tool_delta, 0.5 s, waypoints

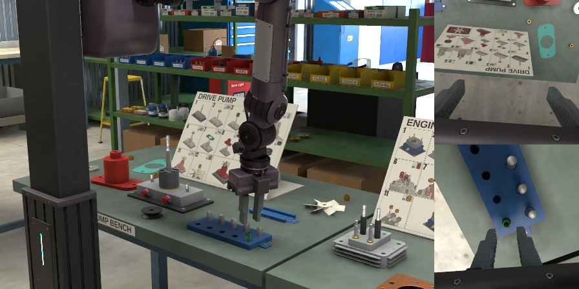R 73 500 1364, -7 99 12, 87 0 49, 26. L -44 24 1960, 0 100 0, -74 0 68, 110. Base. Camera 574, 0 23 97, 100 1 0

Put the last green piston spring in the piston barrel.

R495499540 L500500500500500500500 B500500500
